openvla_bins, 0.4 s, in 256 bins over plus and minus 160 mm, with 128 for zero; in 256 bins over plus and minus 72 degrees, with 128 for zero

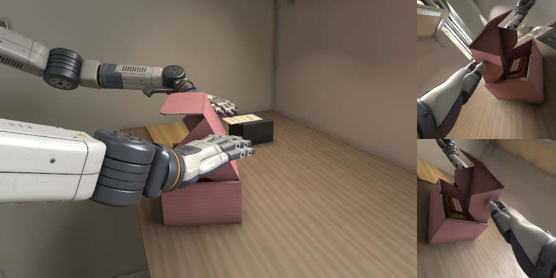R 1 87 535, 32 68 65, 49 -71 50, 31, tips 56 103 74, 25 145 94, 5 153 102, -18 145 97, -40 123 85. L -1 -15 831, 32 94 -8, -50 24 83, 31, tips 56 -104 75, 25 -146 93, 5 -153 102, -17 -145 97, -40 -123 85. Base. Camera 1181, -4 -94 -33

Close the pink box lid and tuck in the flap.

123 134 128 128 123 126 78 129 129 128 129 129 127 128 128 128 128 128 128 128 128 128 123 133 132 128 133 130 75 129 128 128 128 129 129 128 128 128 128 128 128 128 128 128 128 128 128
